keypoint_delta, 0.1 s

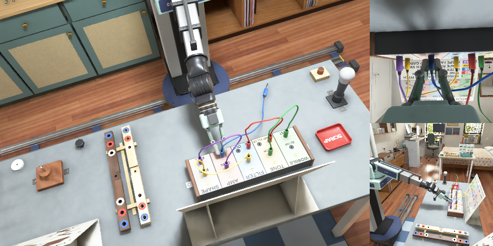R -19 1026 559, 22 58 -79, 96 0 27, 13. Base. Camera 1903, -12 83 55, 99 14 0

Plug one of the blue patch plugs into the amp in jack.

R500500500513500503487500496 B500500500
